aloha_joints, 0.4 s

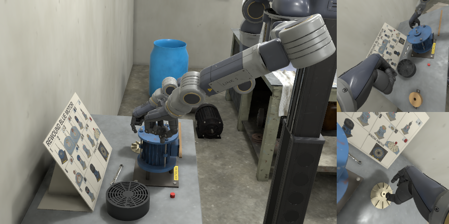R joints 9 6 -13 73 -4 -42 8, 504 -182 96, 0 0 -100, 100 -3 0, 22, tips 15 19 124, 15 69 125, 6 44 74, -10 40 66, -21 39 60. L joints 80 99 -123 106 123 -24 -48, 408 294 324, 0 0 -100, -71 71 -1, 0, tips 21 -44 80, 17 -48 125, 6 -44 74, -10 -40 66, -22 -39 59. Torso joints 820. Base. Camera 406 1308 898, -1 -90 -43, -100 -2 5
[1.392, 1.731, -2.143, 1.855, 2.143, -0.421, -0.830, 0.00, 0.021, -0.044, 0.080, 0.017, -0.048, 0.125, 0.006, -0.044, 0.074, -0.010, -0.040, 0.066, -0.022, -0.039, 0.059, 0.149, 0.101, -0.224, 1.282, -0.065, -0.733, 0.146, 0.23, 0.015, 0.019, 0.124, 0.015, 0.069, 0.125, 0.006, 0.044, 0.074, -0.010, 0.040, 0.066, -0.021, 0.039, 0.060, 0.820, 0.000, 0.000, 0.000]

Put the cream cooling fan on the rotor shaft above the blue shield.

[1.392, 1.731, -2.143, 1.854, 2.143, -0.421, -0.830, 0.00, 0.021, -0.044, 0.081, 0.017, -0.048, 0.125, 0.006, -0.044, 0.075, -0.010, -0.040, 0.067, -0.022, -0.039, 0.060, 0.208, 0.117, -0.203, 1.111, 0.115, -0.589, -0.142, 0.18, 0.015, 0.024, 0.124, 0.015, 0.070, 0.125, 0.005, 0.044, 0.074, -0.010, 0.040, 0.066, -0.021, 0.039, 0.059, 0.820, 0.000, 0.000, 0.000]
